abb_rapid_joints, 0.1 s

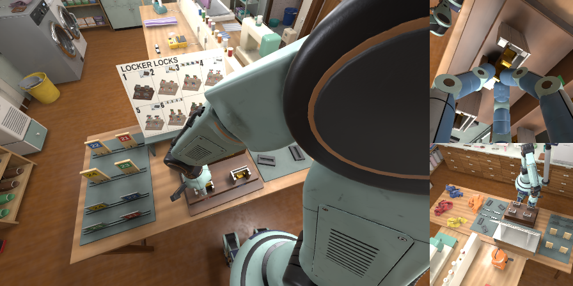R joints -44 13 131 -21 34 49, 253 222 135, 5 -10 -99, 97 23 3, 5, tips 0 -17 150, 6 3 145, -6 4 146. Torso joints 280. Base. Camera 42 201 715, 55 -8 -83, -14 -99 0
MoveAbsJ [-44.3,13.2,131.3,-21.3,33.9,49.1], vmax, fine, tool0;
g_MoveTo 4.8;
Set_thumb [0.0,-16.6,149.7];
Set_index [6.1,3.4,145.5];
Set_middle [-6.4,4.2,145.5];
Set_torso [280.0];
Set_base [0.0,0.0,0.0];

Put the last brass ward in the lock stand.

MoveAbsJ [-40.4,12.6,133.7,-14.4,27.8,38.8], vmax, fine, tool0;
g_MoveTo 0.0;
Set_thumb [0.0,-7.3,146.1];
Set_index [-0.2,-3.0,140.9];
Set_middle [-0.1,-0.5,141.2];
